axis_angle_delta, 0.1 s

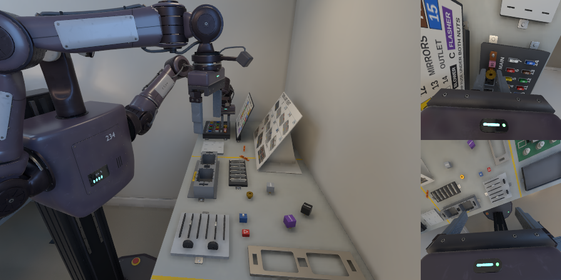R 437 79 355, 0 0 -100, 0 -100 0, 110. L 260 762 66, 1 0 -100, -94 -33 0, 23. Base. Camera 629 -380 536, -34 84 -43, 93 37 -2

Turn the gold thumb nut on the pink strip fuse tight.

right position: 0.0 0.0 0.0
left position: 0.0 0.1 0.0; rotation: 0.00 0.00 -1.00 26.5; gripper: 0.0
base: 0.0 0.0 0.0
